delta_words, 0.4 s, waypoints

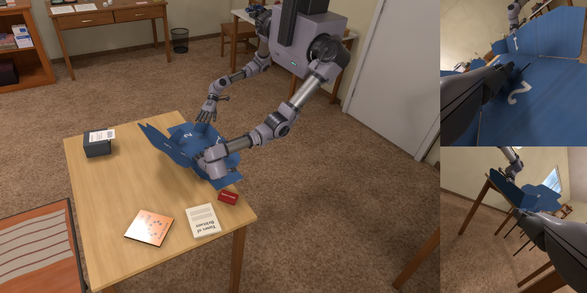R -42 988 1389, -10 93 -34, -27 -36 -89, 30, tips 55 104 74, 30 143 97, 5 154 101, -20 145 97, -44 121 87. L -33 979 988, -9 97 23, 30 25 -92, 30, tips 55 -104 74, 30 -143 97, 5 -154 101, -20 -144 98, -44 -122 85. Base. Camera 1702, 1 64 77, 100 -2 0

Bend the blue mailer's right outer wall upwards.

R left 12 down 23 near 23 tipnear 2 cw 5 tipleft 1 close 1t501500500i500500500m500500500r500501500l500502497 L right 10 down 17 near 4 tipnear 5 tipright 3 close 15t500500500i499508509m500529523r501504504l500500500 B500500500
